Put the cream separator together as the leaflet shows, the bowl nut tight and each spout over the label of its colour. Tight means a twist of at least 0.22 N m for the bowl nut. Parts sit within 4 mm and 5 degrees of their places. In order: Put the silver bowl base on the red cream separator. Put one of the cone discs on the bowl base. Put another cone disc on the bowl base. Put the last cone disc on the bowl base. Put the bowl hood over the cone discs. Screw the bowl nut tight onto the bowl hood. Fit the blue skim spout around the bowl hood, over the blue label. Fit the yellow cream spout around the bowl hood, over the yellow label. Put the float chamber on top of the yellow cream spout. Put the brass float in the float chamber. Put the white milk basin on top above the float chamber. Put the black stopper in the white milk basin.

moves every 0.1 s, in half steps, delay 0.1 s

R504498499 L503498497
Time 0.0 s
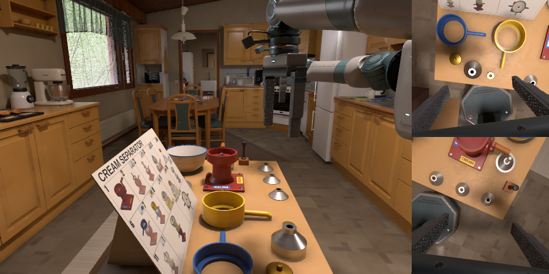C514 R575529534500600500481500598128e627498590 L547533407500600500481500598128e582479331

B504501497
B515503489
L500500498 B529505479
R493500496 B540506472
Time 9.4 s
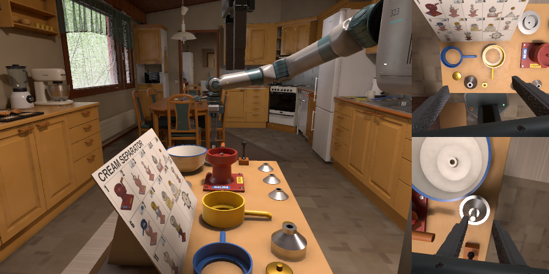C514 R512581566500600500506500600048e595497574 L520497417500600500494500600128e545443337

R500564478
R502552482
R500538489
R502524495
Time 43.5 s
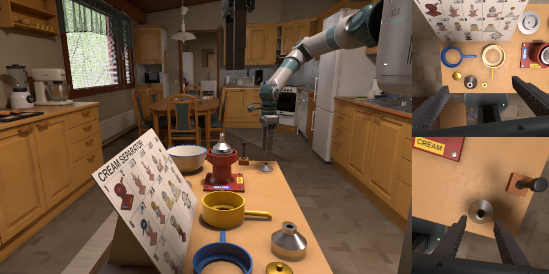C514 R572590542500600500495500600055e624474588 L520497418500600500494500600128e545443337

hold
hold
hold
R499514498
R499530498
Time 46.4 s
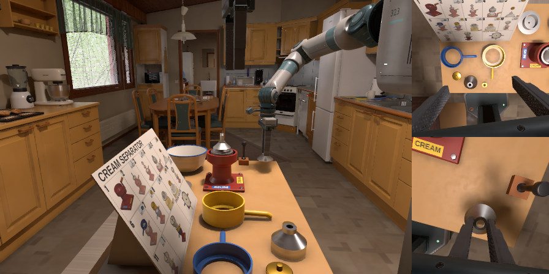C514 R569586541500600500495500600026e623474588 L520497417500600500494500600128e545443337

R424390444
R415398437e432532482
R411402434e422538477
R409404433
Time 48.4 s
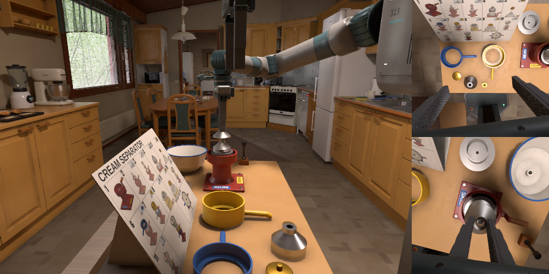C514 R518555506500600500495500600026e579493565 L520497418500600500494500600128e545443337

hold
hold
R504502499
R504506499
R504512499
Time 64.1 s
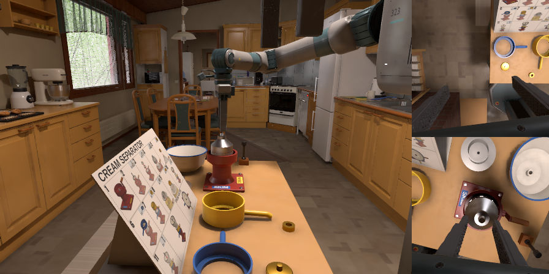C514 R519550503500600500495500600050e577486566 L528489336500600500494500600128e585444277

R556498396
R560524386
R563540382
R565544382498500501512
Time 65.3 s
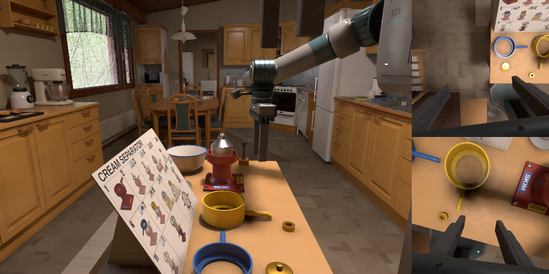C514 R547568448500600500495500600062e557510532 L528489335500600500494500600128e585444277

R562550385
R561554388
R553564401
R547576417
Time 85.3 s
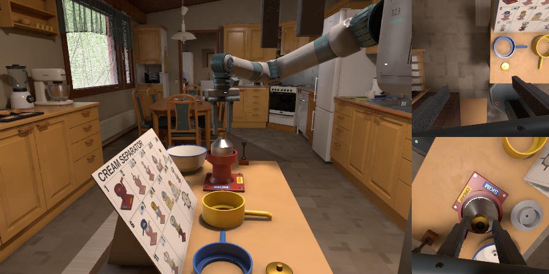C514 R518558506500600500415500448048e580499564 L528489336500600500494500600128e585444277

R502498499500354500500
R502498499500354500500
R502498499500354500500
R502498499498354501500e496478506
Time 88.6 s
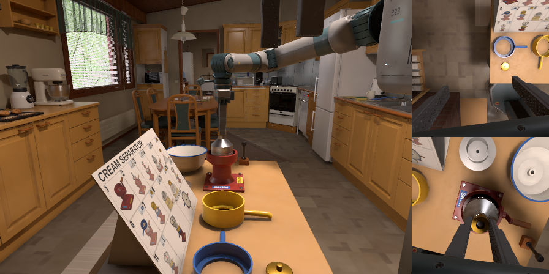C514 R518558506500600500508500600034e577486567 L528489336500600500494500600128e585444277

R502498499500636500500
R502498499500642500500
R502498499500644500500
R502498499500646500500
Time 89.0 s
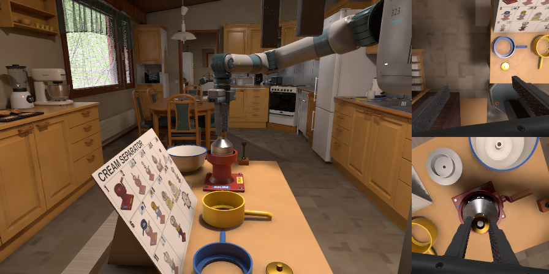C514 R518558506500600500575500566034e578489566 L528489336500600500494500600128e585444277

R504498499500646500500
R504498499500646500500e499510496
R504498499500646500500
R504498499498646501500
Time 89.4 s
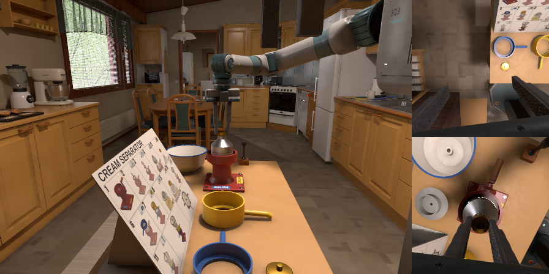C514 R518558506500600500600500502034e578490566 L528489336500600500494500600128e585444277

R502498499498646501500
R502498499498646501500
R502498499500640500500
R502498499500616500500
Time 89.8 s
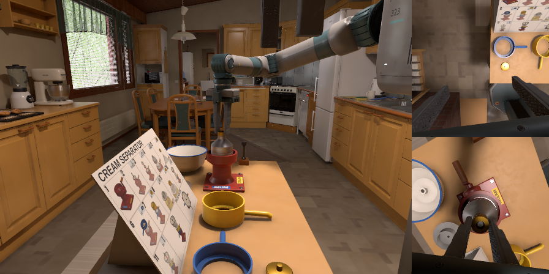C514 R518558506500600500563500423034e579493566 L528489336500600500494500600128e585444277

R502498499500588500500
R502498499498564501500
R502498499498554501500
R502498499498550501500
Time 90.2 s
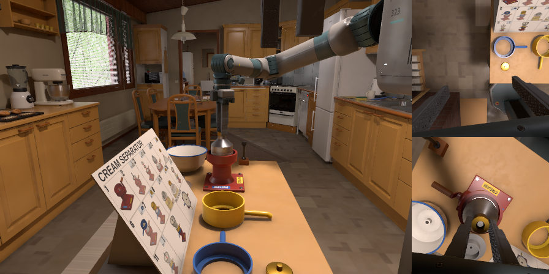C514 R518558506500600500525500403034e579494565 L528489336500600500494500600128e585444277

R502498499500554500500
R502498499500578500500
R502498499500606500500
R502498499498628501500e500512496
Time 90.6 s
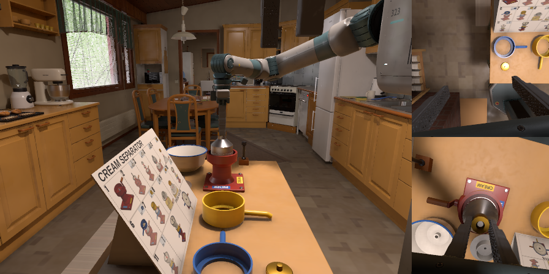C514 R518558506500600500493500400034e579495565 L528489336500600500494500600128e585444277

R502498499498640501500
R502498499498644501500
R502498499500646500500
R502498499500646500500
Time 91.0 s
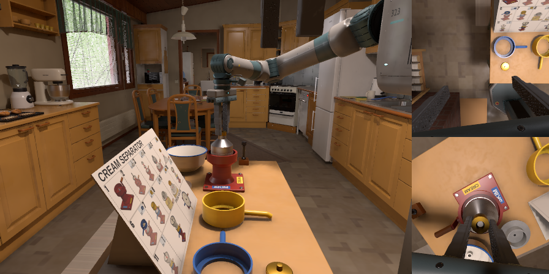C514 R518559506500600500420500440034e580498564 L528489336500600500494500600128e585445277

R502498499500646500500
R502498499501644502500
R502498499501638502500
R502498499500600500500
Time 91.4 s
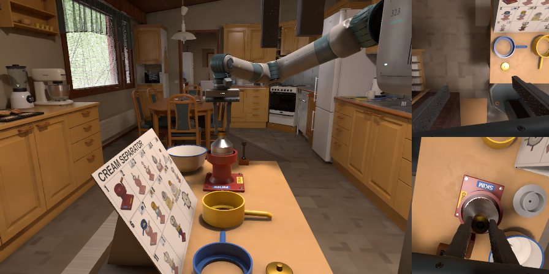C514 R518559506500600500401500515034e580502563 L528489336500600500494500600128e585444277

R502498499500558500514
hold
hold
hold
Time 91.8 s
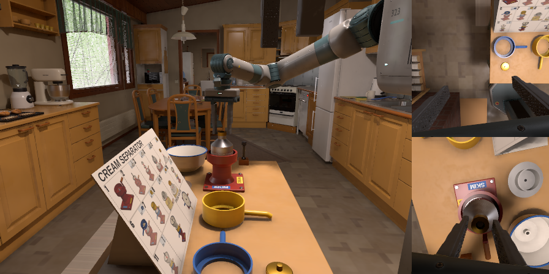C514 R518558506500600500408500539048e580503562 L528489336500600500494500600128e585444277

R502498499500494500500
R502498499500456500500
R502498499500412500500
R503498501501378502500
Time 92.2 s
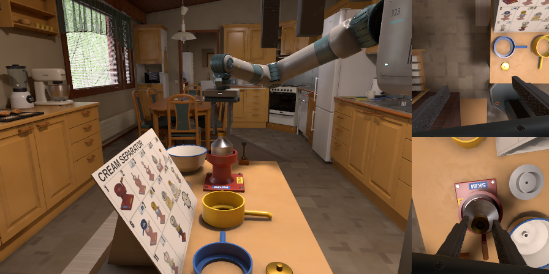C514 R518559506501600500402501522048e580502562 L528489336500600500494500600128e585444277

R503496501501362502500
R504498500500358500500
R503498501500356500500e494474507
R502498499500354500500
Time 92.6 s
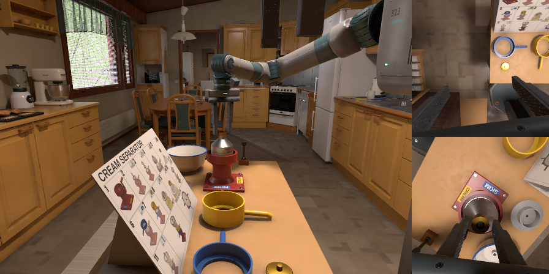C514 R518558506500600500410500456048e580500563 L528489336500600500494500600128e585445277

R502498499498354501500
R502498499500354500500
R502498499500354500500
R503498501500354500500
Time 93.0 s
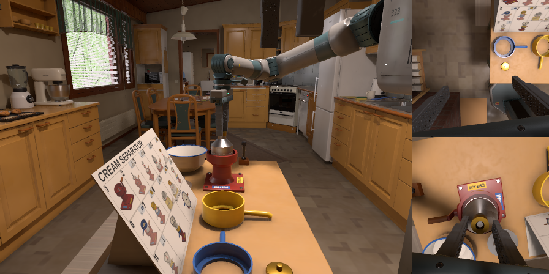C514 R518559505500600500479500402048e579496565 L528489336500600500494500600128e585444277

R503498501500356500500
R503498501500356500500
R502496499500354500500
R502498499500354500500
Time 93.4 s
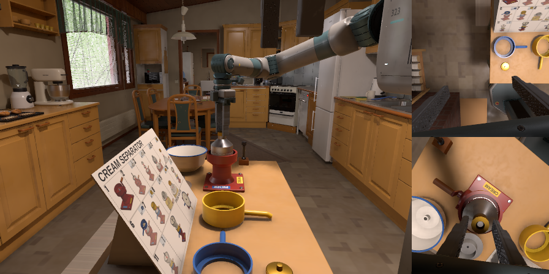C514 R518558506500600500547500412048e579494565 L528489336500600500494500600128e585444277

R502498499500354500500
R502498499500354500500
R502498499500354500500
R502498499500356500500
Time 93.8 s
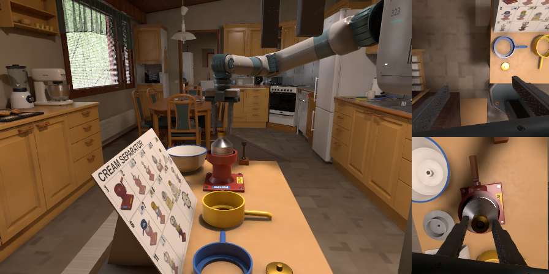C514 R518558506500600500596500473048e578492566 L528489336500600500494500600128e585444277

R503498501500356500500
R503498501500356500500e494484500
R503498501500354500500
R502498499500354500500
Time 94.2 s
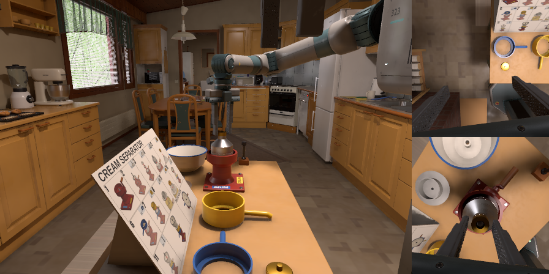C514 R518559506500600500586500551048e578489566 L528489336500600500494500600128e585444277

R502498499500354500500
R502498499500354500500
R502498499500362500500
R502496499500400500500
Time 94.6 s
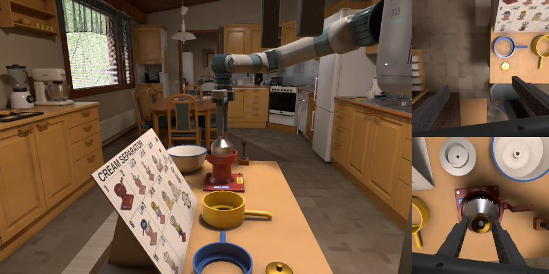C514 R518559506500600500523500597048e578487567 L528489336500600500494500600128e585444277

R502498499500442500500
hold
hold
hold
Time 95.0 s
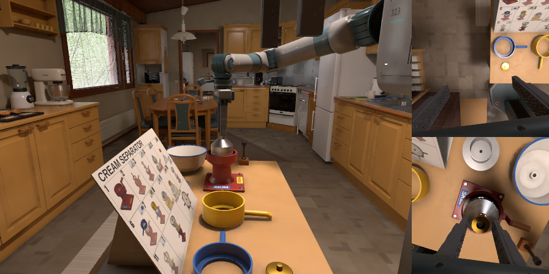C514 R518558506500600499489501599048e578486567 L528489336500600500494500600128e585444277

hold
R503498501500500500460
R503498501500500500460
R503498501500500500461
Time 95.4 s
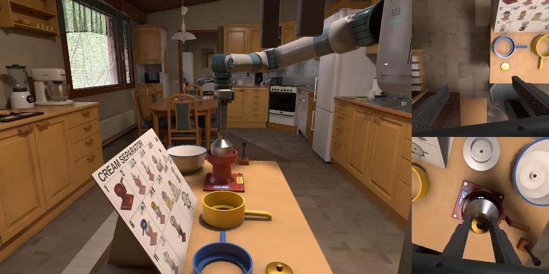C514 R518558506500600499488501599035e578486567 L528489336500600500494500600128e585444277

hold
R502498499500508500500
R502498499502542499500
R502498499502580499500
R502498499500608500500
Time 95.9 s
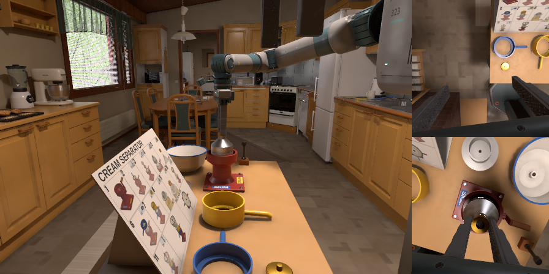C514 R518558506500600500499500600034e578487567 L528489336500600500494500600128e585444277

R502498499500622500500e496506495
R502498499500628500500
R502498499500630500500
R502498499500630500500
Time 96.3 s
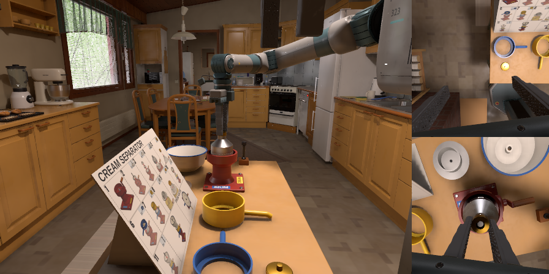C514 R518559506500600500554500584034e578488567 L528489336500600500494500600128e585444277

R502498499500630500500
R502498499500632500500
R502498499500632500500
R502498499500632500500
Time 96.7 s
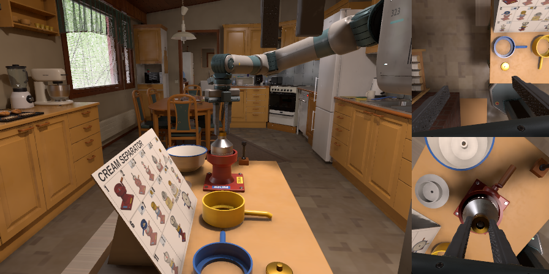C514 R518559506500600500596500528034e578489566 L528489336500600500494500600128e585444277

R502498499500630500500
R504498499500630500500
R504498499497630499500e498510494
R504498499498632501500
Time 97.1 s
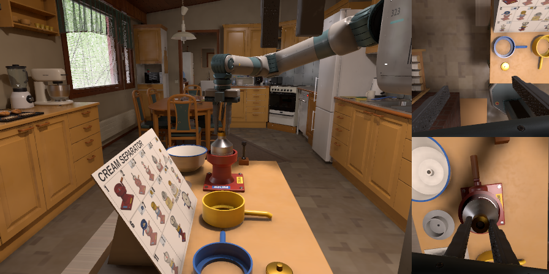C514 R518559506500600501586501449034e579492566 L528489336500600500494500600128e585444277

R504498499498624501500
R504498499498590501500
R502498499499552498500
hold
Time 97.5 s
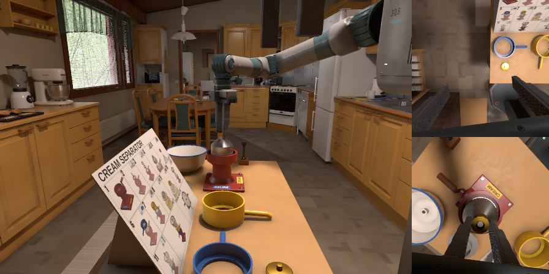C514 R518559506499600500544501410034e579493566 L528489336500600500494500600128e585444277

hold
hold
hold
R502498499498506501500
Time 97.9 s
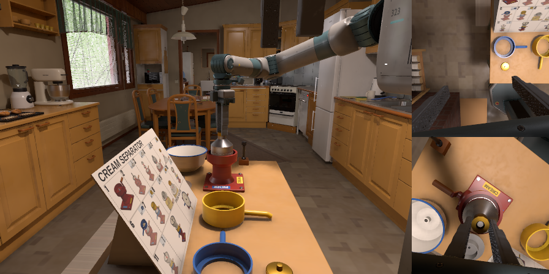C514 R518559506500600501535500406034e579494565 L528489336500600500494500600128e585444277

R502498499498514501500
R502498499498518501500
R502498499498520501500
R502498499500522500500
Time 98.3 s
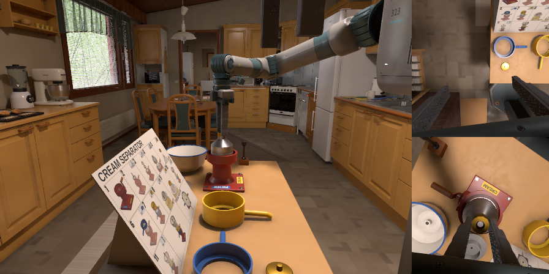C514 R518559506500600500529500404034e579494565 L528489336500600500494500600128e585444277

R502498499500522500500
R502498499500522500500
R502498499500522500500
R502498499498522501500
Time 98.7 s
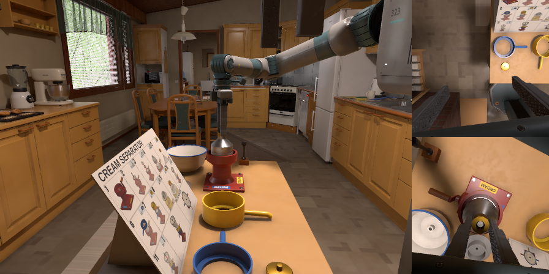C514 R518559506500600500516500401034e579494565 L528489336500600500494500600128e585444277

R502498499498522501500
R502498499500522500500
R502498499500522500500
R502498499500522500500
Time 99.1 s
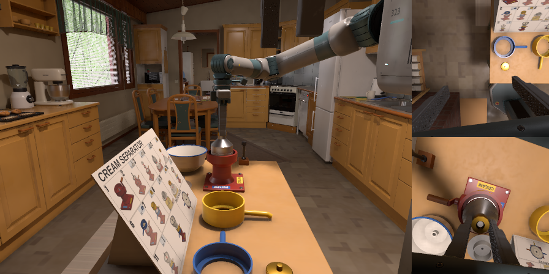C514 R518559506500600500504500400034e579495565 L528489336500600500494500600128e585444277

R502498499498522501500
R502498499498522501500
R502498499498522501500
R502498499500520500500
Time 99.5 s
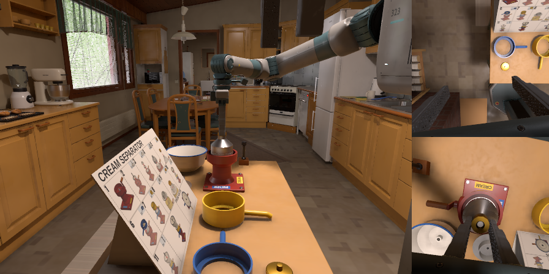C514 R518559506500600500493500400034e579495565 L528489336500600500494500600128e585444277

R502498499500520500500
R502498499500522500500
R502498499498522501500
R502498499498522501500
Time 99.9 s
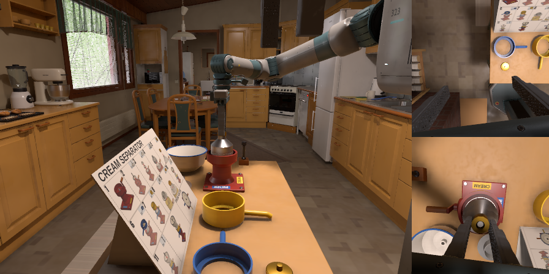C514 R518559506500600500482500402034e579496565 L528489336500600500494500600128e585444277

R502498499500522500500
R502498499500520500500
R502498499500516500500
R502498499500512500500
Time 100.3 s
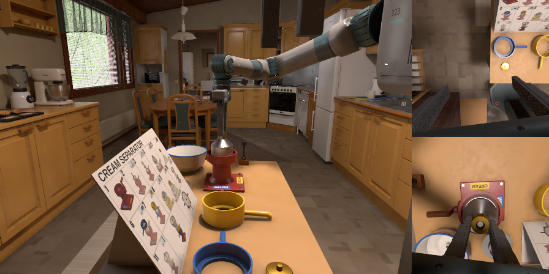C514 R518559506500600500472500404034e579496565 L528489336500600500494500600128e585444277

R502498499498510501500
R502498499500498500500
hold
hold
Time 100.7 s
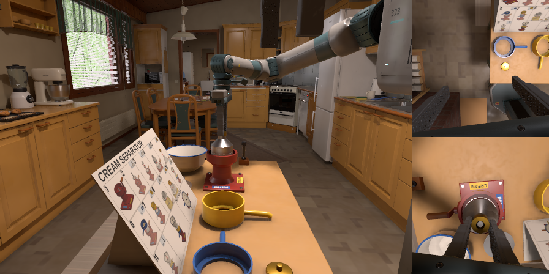C514 R518559506500600500469500405034e579496565 L528489336500600500494500600128e585444277

hold
hold
R502498499500482500500
R502498499500468500500
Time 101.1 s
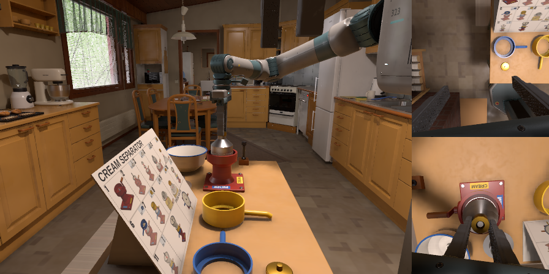C514 R518559506500600500471500404034e579496564 L528489336500600500494500600128e585444277

R502498499500470500500
R503498501500482500516
hold
hold
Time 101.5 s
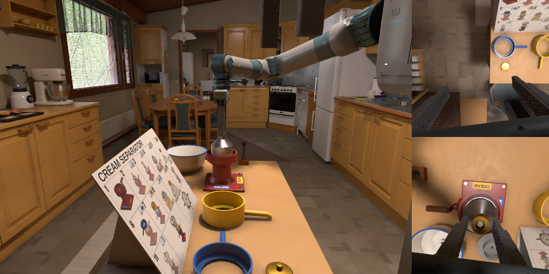C514 R518559506501600500485501401050e579496564 L528489336500600500494500600128e585444277

hold
R502498499
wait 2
R502478499
R502458495
R502446467500498500500
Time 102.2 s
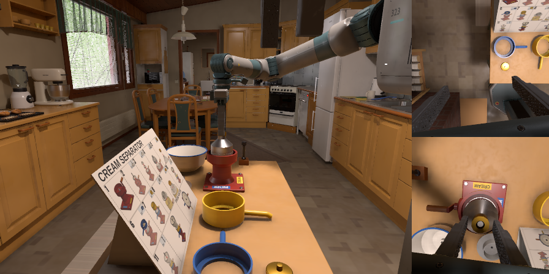C514 R518557506501600500485501401050e579496565 L528489336500600500494500600128e585444277

R499450432
R497474396500498500500
R496502370500496500500
R495520358
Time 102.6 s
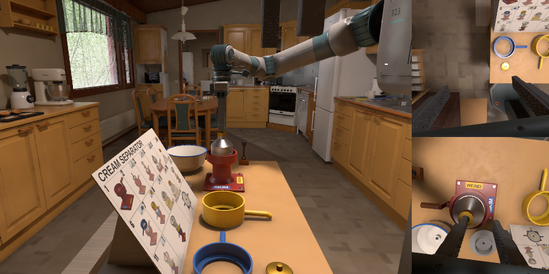C514 R517551495500600500486500401050e573495560 L528489336500600500494500600128e585444277

R496528353500496500482
R497530353e427534393
R497532353e427514393
R497532353499498503500e431510392
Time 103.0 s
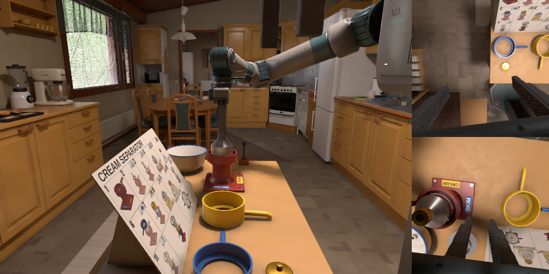C514 R516556469501600501488501401032e559502541 L528489336500600500494500600128e585444277

R495532351499496503500
R497532353
R496530353498496501500
R496532353
